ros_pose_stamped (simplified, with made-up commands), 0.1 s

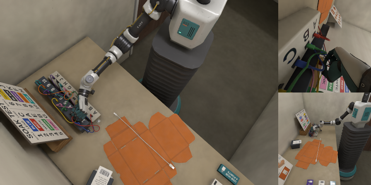R 657 -353 919, 89 -34 -31, 38 92 9, 0, tips 16 39 107, 20 53 109, 7 45 64, -10 43 57, -22 41 51. Base. Camera 819 22 2041, -40 -10 -91, -46 88 11
pose: {position: {x: 0.6573, y: -0.3531, z: 0.9192}, orientation: {x: 0.184, y: 0.789, z: -0.077, w: 0.581}}
gripper: {position: 0.0000}
thumb: {thumb_x: 0.0158, thumb_y: 0.0394, thumb_z: 0.1066}
index: {index_x: 0.0196, index_y: 0.0529, index_z: 0.1088}
middle: {middle_x: 0.0067, middle_y: 0.0451, middle_z: 0.0640}
ring: {ring_x: -0.0102, ring_y: 0.0428, ring_z: 0.0567}
little: {little_x: -0.0222, little_y: 0.0410, little_z: 0.0513}
base: {forward: 0.0000, left: 0.0000, turn_left: 0.000}

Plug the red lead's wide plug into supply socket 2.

pose: {position: {x: 0.6549, y: -0.3527, z: 0.9212}, orientation: {x: 0.183, y: 0.787, z: -0.078, w: 0.584}}
thumb: {thumb_x: 0.0173, thumb_y: 0.0355, thumb_z: 0.1065}
index: {index_x: 0.0180, index_y: 0.0581, index_z: 0.1077}
middle: {middle_x: 0.0057, middle_y: 0.0445, middle_z: 0.0720}
ring: {ring_x: -0.0103, ring_y: 0.0408, ring_z: 0.0634}
little: {little_x: -0.0211, little_y: 0.0394, little_z: 0.0576}
base: {forward: 0.0000, left: 0.0001, turn_left: 0.000}
